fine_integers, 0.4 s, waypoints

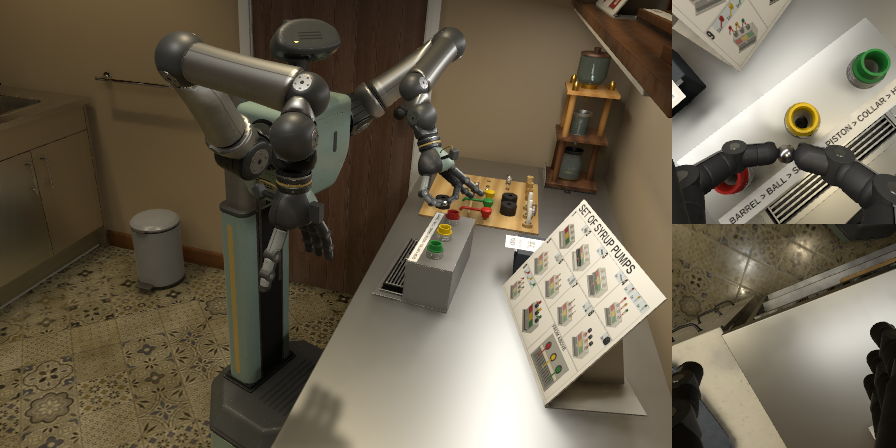R 449 -500 1134, 0 0 -100, 0 100 0, 126, tips 0 -75 145, 23 74 147, 0 74 147, -23 74 147. L 487 67 1062, 49 -18 -86, -48 -87 -9, 10, tips 0 16 129, 23 -97 134, 0 -12 131, -23 -98 134. Base. Camera 974 -1141 1626, -51 74 -44, 82 58 3
44881,-49989,113417,-9,-31398,-33,12610,0,-7531,14509,2303,7363,14674,0,7363,14674,-2303,7363,14674,48682,6697,106219,28754,-7845,8289,1043,0,1635,12930,2303,-9679,13428,0,-1178,13091,-2303,-9766,13358,0,0,0

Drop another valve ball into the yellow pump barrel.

44915,-50023,113387,-7,-31403,-23,12610,0,-7528,14510,2303,7360,14675,0,7360,14675,-2303,7360,14675,49169,4770,104125,27778,-7990,9910,693,0,1433,12804,2303,-9902,13293,0,-922,12988,-2303,-9948,13270,0,1,0
